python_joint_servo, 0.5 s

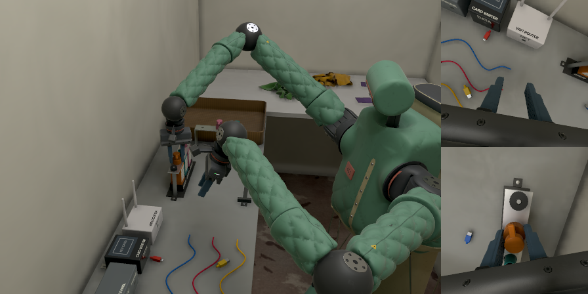R joints -41 137 40 108 119 -71 136, 740 -294 133, 0 -1 -100, 100 -4 0, 32. L joints 102 36 -82 117 -96 87 -111, 706 12 204, 39 -16 -91, -23 -97 7, 37. Torso joints 478. Camera 916 1032 948, -22 -84 -50, -97 25 0
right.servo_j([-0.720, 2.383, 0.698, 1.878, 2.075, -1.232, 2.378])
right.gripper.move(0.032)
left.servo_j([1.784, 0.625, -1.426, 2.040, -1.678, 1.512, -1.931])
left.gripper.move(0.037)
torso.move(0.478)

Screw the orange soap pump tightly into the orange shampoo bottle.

right.servo_j([-0.712, 2.387, 0.686, 1.878, 2.086, -1.223, 2.445])
right.gripper.move(0.022)
